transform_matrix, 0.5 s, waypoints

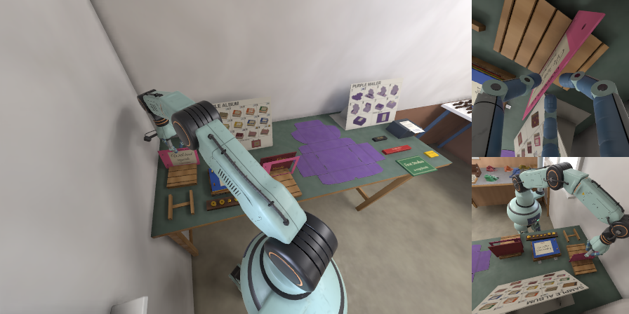R 638 -3 152, -13 -5 -99, 83 -55 -9, 27, tips 0 -22 146, 19 11 146, -19 11 146. Base. Head -43 50. Camera 27 157 731, 47 -45 -76, -69 -73 0
matrix: 0.539 0.832 -0.132 0.638 0.835 -0.549 -0.045 -0.003 -0.110 -0.086 -0.990 0.152; gripper: 0.027; thumb: 0.000 -0.022 0.146; index: 0.019 0.011 0.146; middle: -0.019 0.011 0.146
base: 0.000 0.000 0.000
head: -0.757 0.865

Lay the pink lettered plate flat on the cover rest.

matrix: 0.539 0.832 -0.130 0.639 0.835 -0.548 -0.045 -0.003 -0.109 -0.084 -0.990 0.146; gripper: 0.018; thumb: 0.000 -0.017 0.147; index: 0.015 0.008 0.147; middle: -0.015 0.009 0.146
head: -0.755 0.865
